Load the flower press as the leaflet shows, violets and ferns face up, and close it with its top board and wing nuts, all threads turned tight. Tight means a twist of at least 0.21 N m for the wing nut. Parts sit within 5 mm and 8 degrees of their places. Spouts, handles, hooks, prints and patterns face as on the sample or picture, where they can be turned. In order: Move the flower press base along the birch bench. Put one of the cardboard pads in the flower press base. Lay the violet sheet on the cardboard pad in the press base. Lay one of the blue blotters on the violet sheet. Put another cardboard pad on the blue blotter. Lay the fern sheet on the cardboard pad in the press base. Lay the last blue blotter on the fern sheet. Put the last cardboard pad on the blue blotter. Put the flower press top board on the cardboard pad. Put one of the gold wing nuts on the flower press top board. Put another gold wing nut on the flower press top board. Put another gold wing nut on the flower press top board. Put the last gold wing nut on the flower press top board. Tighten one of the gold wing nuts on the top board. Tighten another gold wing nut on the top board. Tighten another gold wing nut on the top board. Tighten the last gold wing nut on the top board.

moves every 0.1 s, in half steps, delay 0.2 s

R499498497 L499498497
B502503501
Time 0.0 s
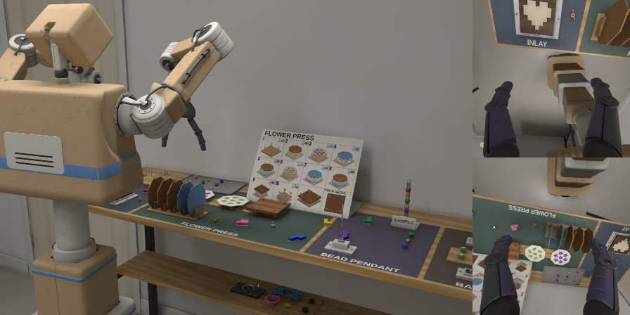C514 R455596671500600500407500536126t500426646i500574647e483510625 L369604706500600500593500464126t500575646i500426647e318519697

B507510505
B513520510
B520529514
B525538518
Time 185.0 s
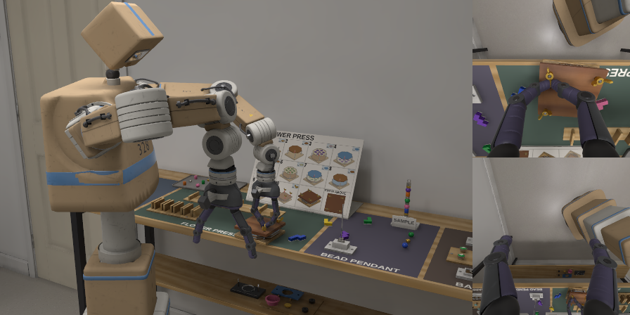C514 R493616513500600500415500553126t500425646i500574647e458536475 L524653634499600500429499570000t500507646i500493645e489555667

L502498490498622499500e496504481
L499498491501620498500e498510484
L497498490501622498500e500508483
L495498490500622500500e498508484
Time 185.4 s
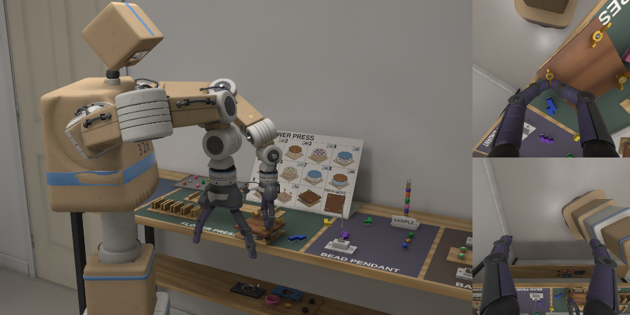C514 R493616513500600500415500553126t500425646i500574647e458536475 L525653632500600500508500600000t500506646i500492645e488555664

L490498492500620500500e498502489
L488498493500622500500e500500489
L487498495500620500500e501502492
L488498498500618500500e501502496
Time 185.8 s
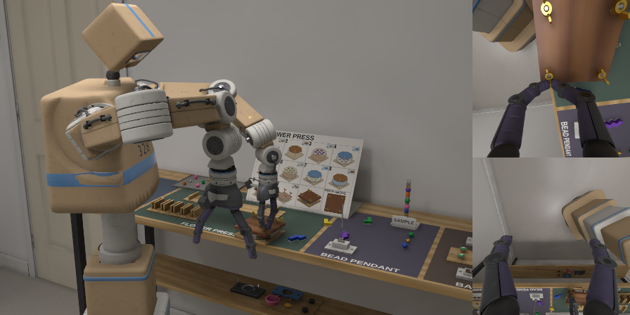C514 R493616513500600500415500553126t500425646i500574647e458536475 L524653630500600500575500566000t500506646i500492646e488555662

L485498501500618500500e502500501
L483498504500622500500e501496503
L484498509500622500500e502494505
L486498509500620500500e502494505
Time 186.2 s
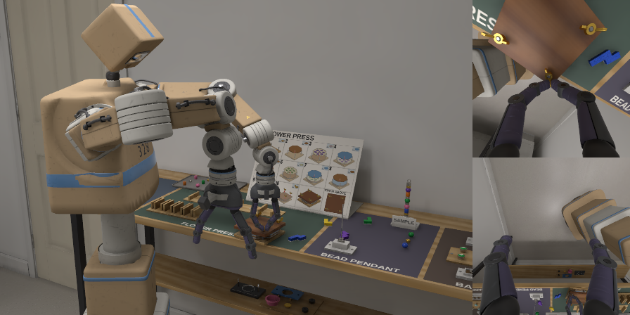C514 R493616513500600500415500553126t500425646i500574647e458536475 L521653629500600500597500474000t500506646i500492645e488554663

L489498511500618500500e503496508
L489498513500620500500e503498510
L492498516500622500500e504502512
L496498516500618500500e502500507
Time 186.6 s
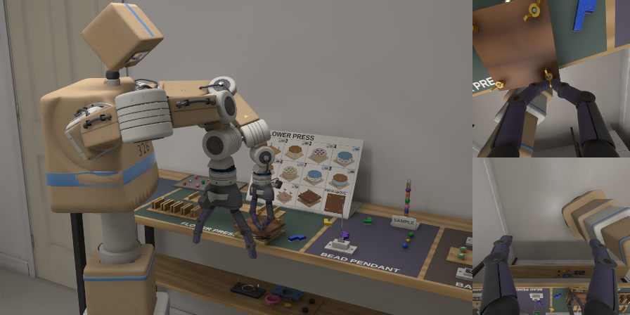C514 R492616513500600500415500553126t500425646i500574647e458536475 L519653630500600500552500415000t500507646i500492645e488553665

L497498514498620499500e501498509
L501498515498620499500e500498506
L505498515500620500500e500494496
L504498512500610500500e499484491
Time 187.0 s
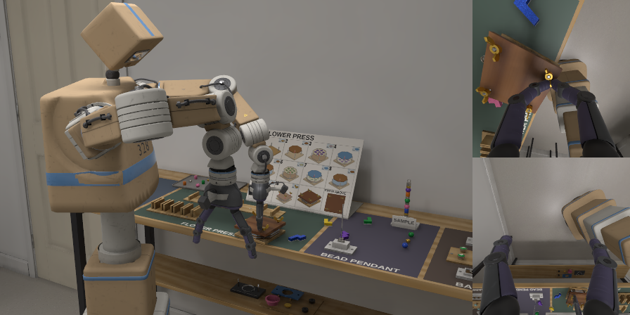C514 R493616513500600500415500553126t500425646i500574647e458536475 L519653633500600500468500405000t500507646i500492645e489552668

L503496508500574500500
L500496504500530500500
hold
hold
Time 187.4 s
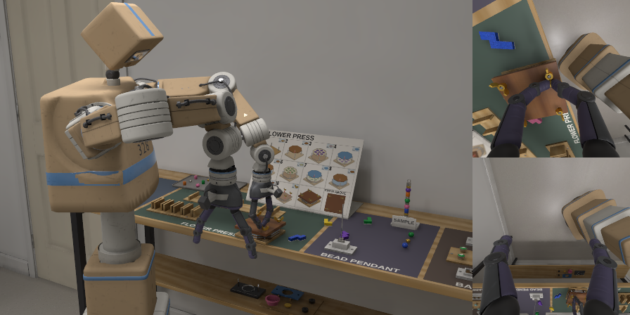C514 R493616513500600500415500553126t500425646i500574647e458536475 L519653634499600500424500435000t500507646i500492645e488549667

R497496507501504498500 L497498501t500491495i500513494
R500496517503510497500e503494503 Lt500497499i500505499
R502498539508528495500e508494507 L497492501t500501500i500499500
R506498562516546493500 L497484501t500503500i500497500
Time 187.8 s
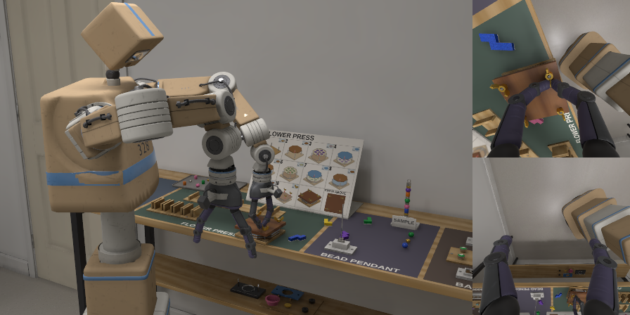C514 R493616516502600502418500557126t500425646i500574647e458535475 L520653634499600500424500434000t500507646i500492646e488549667

R509498589524566492500 L497466503500494500500t500505499i500496499
R513496610531582493500 L497448507500486500500t500509500i500492500
R515498622538590495500 L495452513500464500500i500494500
R516498626543592499500e535512526 L495468519500440500500i500496501
